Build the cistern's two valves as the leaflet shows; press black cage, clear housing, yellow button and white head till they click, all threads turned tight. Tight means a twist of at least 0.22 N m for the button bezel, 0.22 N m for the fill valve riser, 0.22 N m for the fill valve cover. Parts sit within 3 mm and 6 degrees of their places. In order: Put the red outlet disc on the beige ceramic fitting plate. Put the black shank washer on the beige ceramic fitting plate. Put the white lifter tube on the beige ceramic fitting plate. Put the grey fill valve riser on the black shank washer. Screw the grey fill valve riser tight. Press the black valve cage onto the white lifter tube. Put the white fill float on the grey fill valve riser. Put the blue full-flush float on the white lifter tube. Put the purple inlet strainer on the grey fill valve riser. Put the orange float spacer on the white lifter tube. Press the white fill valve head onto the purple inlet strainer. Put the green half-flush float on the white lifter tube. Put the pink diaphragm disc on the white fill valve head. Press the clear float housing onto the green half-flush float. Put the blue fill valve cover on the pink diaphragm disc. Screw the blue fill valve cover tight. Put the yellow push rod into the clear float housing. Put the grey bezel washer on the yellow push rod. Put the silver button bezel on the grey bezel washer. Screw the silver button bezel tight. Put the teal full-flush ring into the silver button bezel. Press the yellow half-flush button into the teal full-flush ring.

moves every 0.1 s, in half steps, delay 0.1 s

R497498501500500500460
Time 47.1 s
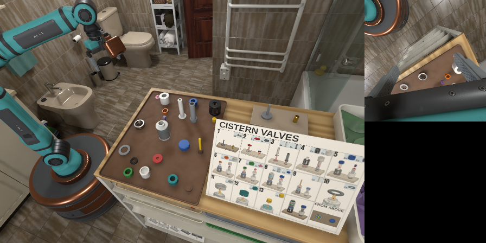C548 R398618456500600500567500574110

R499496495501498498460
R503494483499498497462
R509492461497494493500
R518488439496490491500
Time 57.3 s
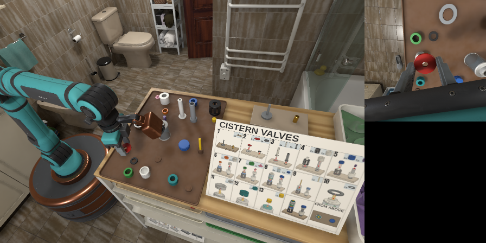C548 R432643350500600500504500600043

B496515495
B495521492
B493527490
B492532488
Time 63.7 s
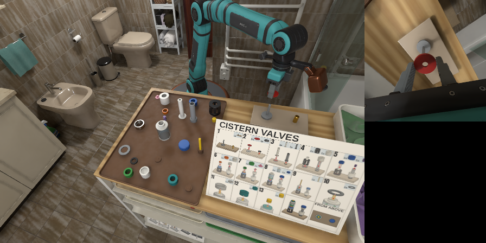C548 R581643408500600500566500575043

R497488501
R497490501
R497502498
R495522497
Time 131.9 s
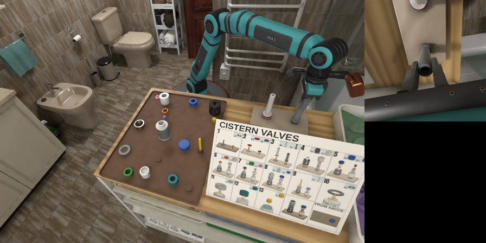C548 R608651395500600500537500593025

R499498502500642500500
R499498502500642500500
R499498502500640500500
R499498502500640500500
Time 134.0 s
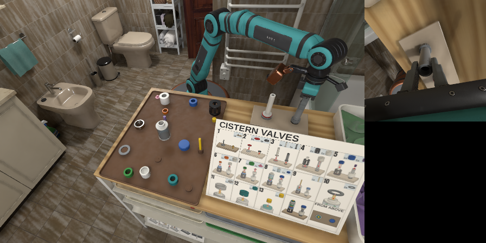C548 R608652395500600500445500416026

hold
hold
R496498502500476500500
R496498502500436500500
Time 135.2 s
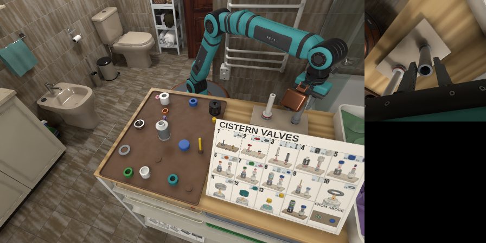C548 R608652395500600500578500437034

R499496502498368499500
R499496502500368500500
R496496502500368500500
R496498502500368500500
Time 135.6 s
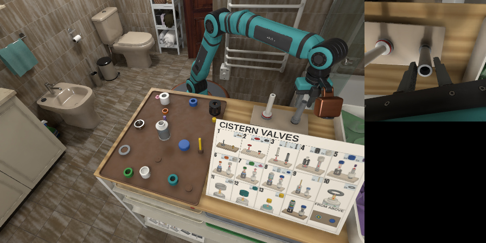C548 R608652395500600501599500511034

R496498502498368499500
R497496501498368499500
R497496501499368497500
R499496502501368498500
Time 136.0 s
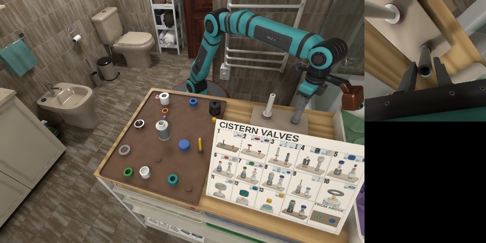C548 R608652395500600500562500578034

R499498502500368500500
R499496502500368500500
R497496501500392500500
R497496501500434500500
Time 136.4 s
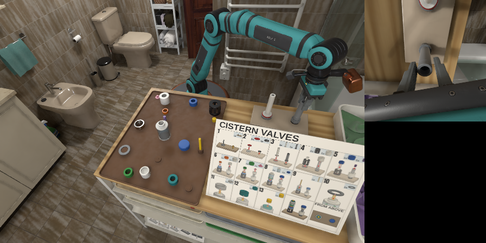C548 R608652395500600500491500600034

hold
R498498503500494500500
hold
R496496502501500498480
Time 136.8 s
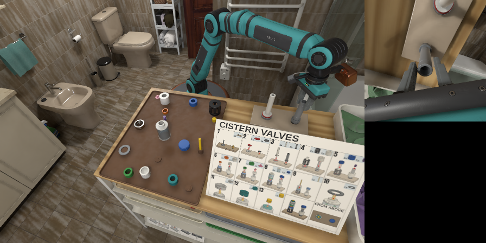C548 R608652395500600500479500598034

R497496501
hold
R497496501500500500500
R496496502500508500500
R496496502500544500500
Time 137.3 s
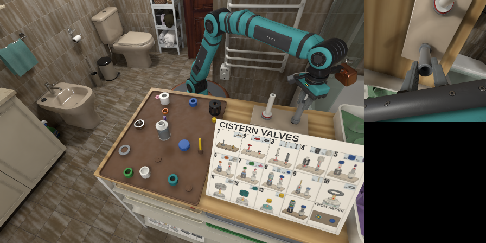C548 R608652395500600500479500598025

R496496502500586500500
R496496502500616500500
R496496502500628500500
R496496502500630500500
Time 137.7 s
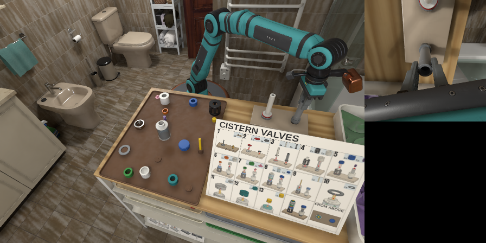C548 R608652395500600500527500596025

R498496503500632500500
R498496503500632500500
R498496503500632500500
R496496502500632500500
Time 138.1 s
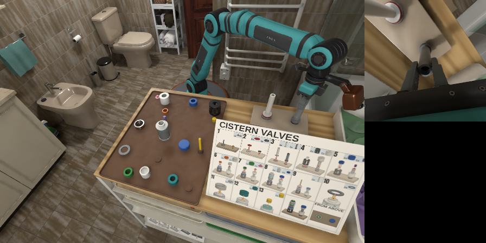C548 R608652395500600500587500550025

R496496502500632500500
R496496502500632500500
R498496503500632500500
R498496503500632500500
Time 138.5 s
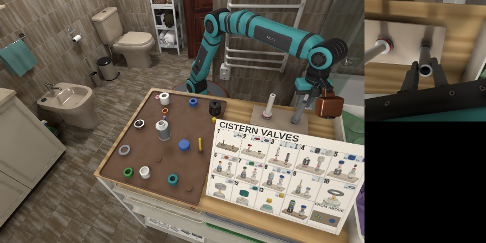C548 R608652395500600500597500475025

R499496502500632500500
R499496502500630500500
R499496502500630500500
R499496502500630500500
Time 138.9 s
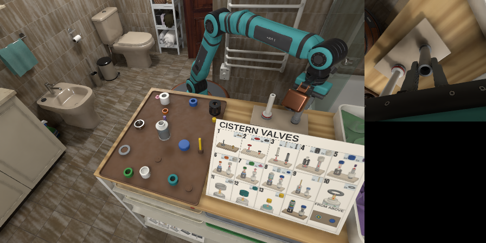C548 R608652395500600500551500414025

R497496501500624500500
R497496501500588500500
R497496501500546500500
hold
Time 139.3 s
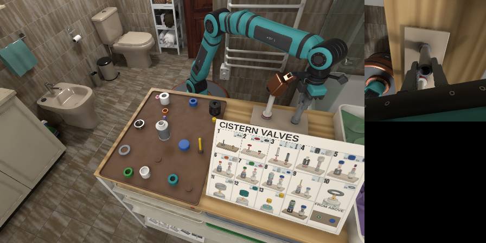C548 R608652395500600500489500401025

hold
hold
R499496502500504500511
hold
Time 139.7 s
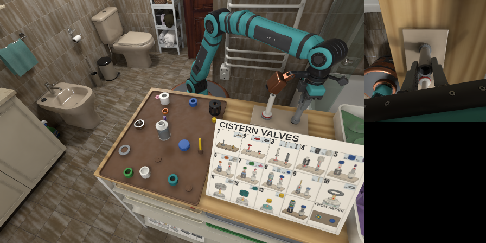C548 R608652395500600500486500401031

hold
hold
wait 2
R496488502
R496474502498498499500
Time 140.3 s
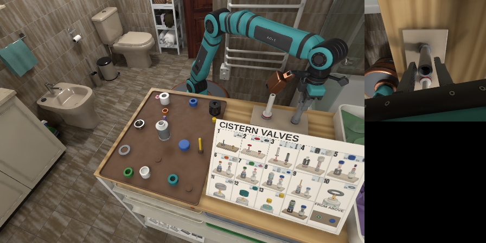C548 R608652395500600500485500401036

R490452505498496499500
R480434509500492500500
R459426515500484500500
R437432523500474500500
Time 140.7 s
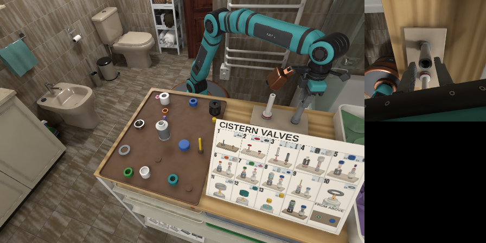C548 R607644396500600500488500401036

R411448533500464500500
R392466540500454500538
R378484544500450500500
R376500544500448500500
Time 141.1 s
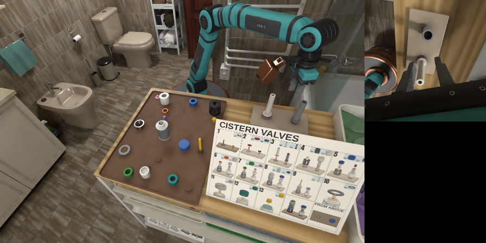C548 R592636401500600500510500400060

R375512546500448500500
R376520544500448500500
R376524544499448502500
R377530543499450502500
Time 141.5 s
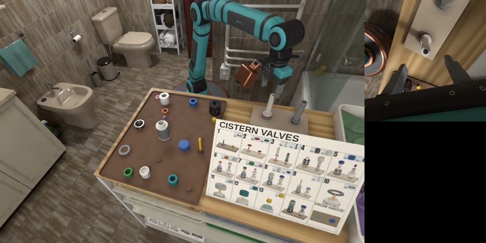C548 R573638407501600500536500407074

R378534544499450502500
R381538543500450500500
R383540544499450502500
R383542544499452502500
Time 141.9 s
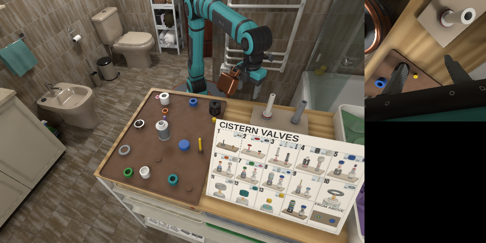C548 R550645415501600501566500424074

R387544542499452502500
R392544540500456500500
R408542533500462500500
R424538529499468502500
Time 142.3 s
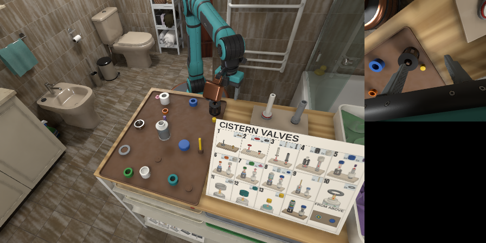C548 R531653421501600501584500445074

R447528519499478502500
R467520513499486502500
R483510506
hold
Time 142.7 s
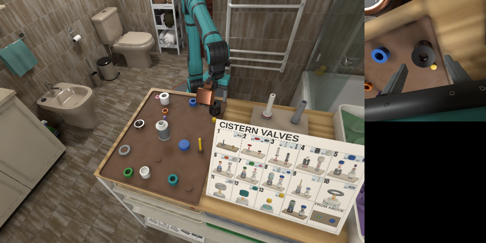C548 R522658424500600500590500457074

hold
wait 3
R502498504
hold
hold
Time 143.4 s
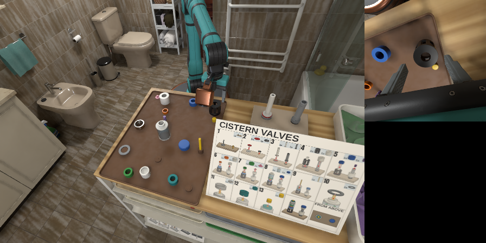C548 R522658424500600500590500457074

hold
hold
R500510500
R500522500
R500538500
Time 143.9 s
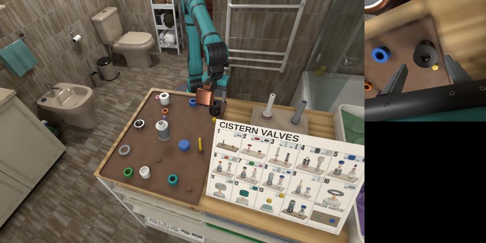C548 R522659424500600500590500457074

R499542502
R501536503
R501526503
R501514503
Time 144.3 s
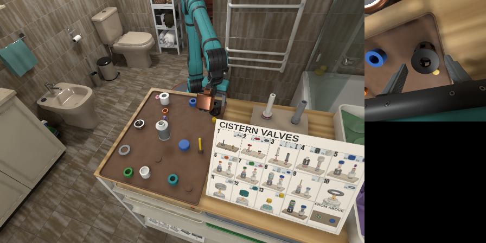C548 R522666424500600500590500457074

hold
R499500502
hold
R500498500500500500472
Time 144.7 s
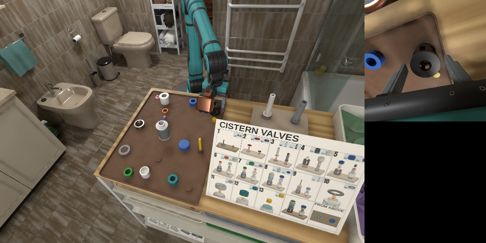C548 R522668424500600500590500457074

hold
hold
hold
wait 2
R499488502498500499490
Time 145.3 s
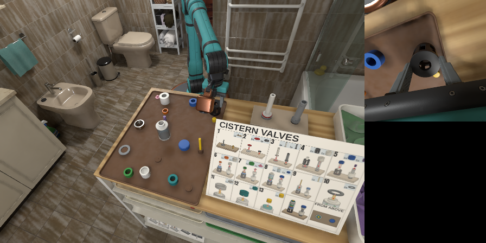C548 R522667424500600500590500457053

R501474503
R503448502500498500500
R509428501500494500500
R528410491500480500500
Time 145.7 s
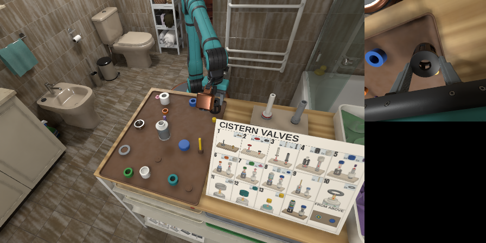C548 R523661424500600500591500458053

R551402484500466500500
R577402476500452500500
R592408471500444500500
R603416468500436500500
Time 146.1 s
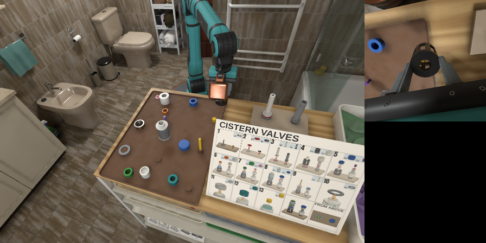C548 R534645420500600500598500481053

R607422469501432498500
R613428467501430498500
R614434466501428498500
R618440463501426498500
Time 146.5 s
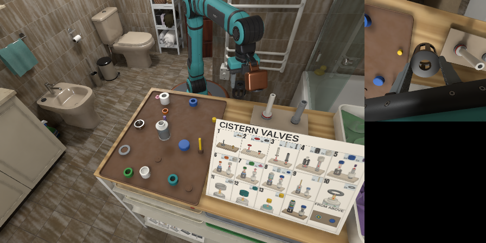C548 R552632415499600500598501522053

R620448462501424498500
R615458464501428498500
R606470468499434497500
R584488476499446497500
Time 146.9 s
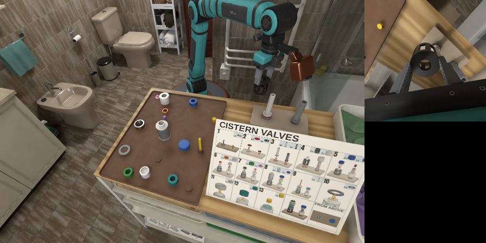C548 R572625409499600500579500561053

R562508481499460497500
R534534490500478500500
R515554495500490500500
R502568501
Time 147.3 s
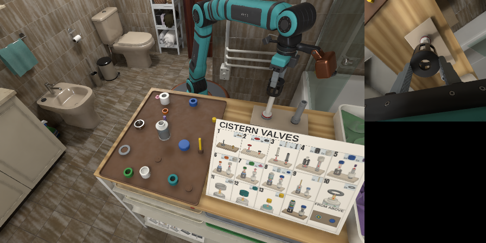C548 R581629406500600500567500574053

R499572502
R498560503
R499542502
R496520502
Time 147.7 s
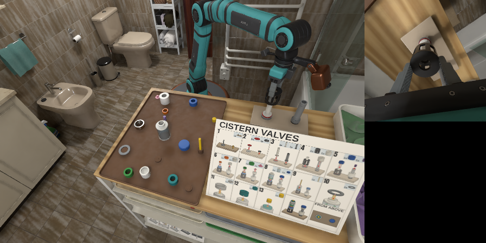C548 R581640406500600500567500574053

R497506501
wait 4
R496496502
hold
hold
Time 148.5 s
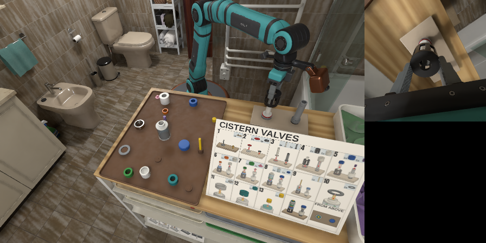C548 R581641406500600500567500574053

R496500502
R496504502
R496508502
R499508502
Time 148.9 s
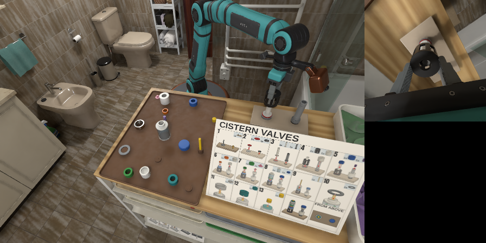C548 R580642406500600500567500574053

R499508502
R499508502
R497508501
R497508501
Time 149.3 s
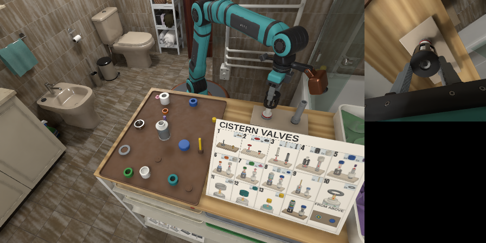C548 R581644406500600500567500574053

R497506501
R498504503
R498500503
hold
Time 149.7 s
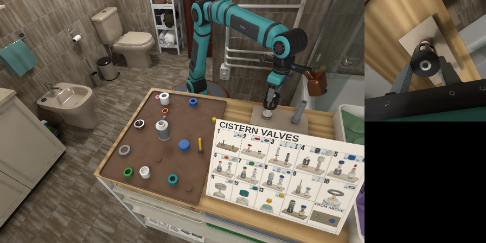C548 R580645406500600500567500574053

hold
R497506501
R497516501
R497534501
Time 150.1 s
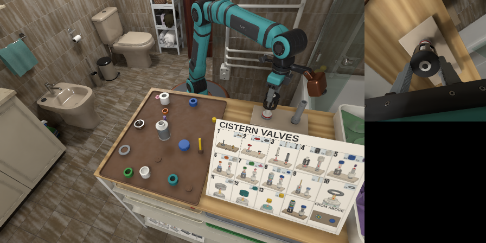C548 R580647406500600500567500574053

R499548502
R499558502
R498556503
R496548502
